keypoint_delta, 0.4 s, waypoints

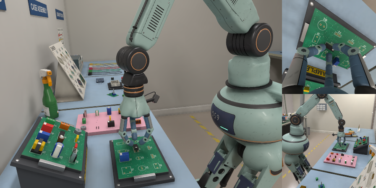R -26 345 608, 0 100 0, 19 0 -98, 21, tips 0 -18 146, 17 10 147, -16 9 147. Base. Camera 400, -1 31 95, 100 3 0

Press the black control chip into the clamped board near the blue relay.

R500501495504500482497500517t500509500i491495500m508496500 B500500500
